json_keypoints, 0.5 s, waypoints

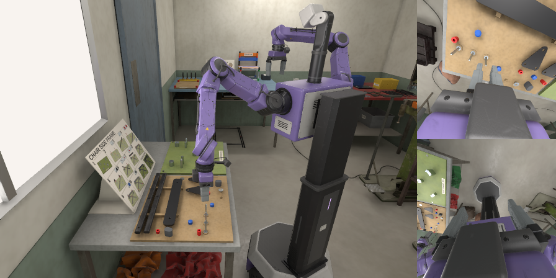R 356 -37 464, 0 0 -100, 0 -100 0, 94. L -55 636 108, 1 0 -100, 94 -33 0, 20. Base. Camera -743 992 702, 80 -43 -41, -47 -88 1
{"right": {"points": [356.0, -36.6, 583.7, 356.0, 20.4, 463.7, 356.1, -93.6, 463.7]}, "left": {"points": [-55.8, 635.0, 227.7, -36.3, 629.0, 107.8, -74.0, 642.1, 107.7]}, "base": [0.0, 0.0, 0.000]}

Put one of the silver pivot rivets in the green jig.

{"right": {"points": [356.6, -37.4, 583.6, 356.6, 19.6, 463.7, 356.6, -94.4, 463.6]}, "left": {"points": [-54.4, 635.5, 177.2, -35.9, 629.6, 57.2, -73.8, 642.0, 57.3]}}
